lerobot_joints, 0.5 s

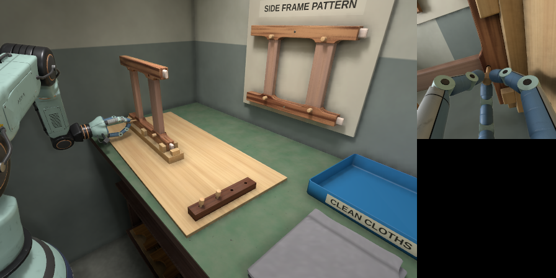R joints -61 66 82 -112 88 18, 461 456 78, 99 -16 0, 11 71 -70, 9, tips 0 -12 146, 11 7 146, -11 6 146. Torso joints 222. Base. Camera 24 -461 467, 64 62 -45, 69 -72 -1
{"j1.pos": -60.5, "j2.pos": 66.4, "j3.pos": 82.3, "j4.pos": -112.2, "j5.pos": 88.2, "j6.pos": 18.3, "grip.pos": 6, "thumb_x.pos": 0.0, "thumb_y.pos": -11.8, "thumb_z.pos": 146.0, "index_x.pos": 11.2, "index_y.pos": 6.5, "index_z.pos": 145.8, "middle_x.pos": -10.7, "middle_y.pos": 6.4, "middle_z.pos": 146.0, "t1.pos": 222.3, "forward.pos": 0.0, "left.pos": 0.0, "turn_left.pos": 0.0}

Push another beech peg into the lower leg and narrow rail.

{"j1.pos": -60.1, "j2.pos": 67.2, "j3.pos": 80.5, "j4.pos": -112.7, "j5.pos": 87.9, "j6.pos": -36.3, "grip.pos": 0, "thumb_x.pos": 1.0, "thumb_y.pos": -0.7, "thumb_z.pos": 139.9, "index_x.pos": -3.3, "index_y.pos": -0.4, "index_z.pos": 137.3, "middle_x.pos": 4.3, "middle_y.pos": -1.6, "middle_z.pos": 137.0, "t1.pos": 222.3, "forward.pos": 0.0, "left.pos": 0.1, "turn_left.pos": 0.0}
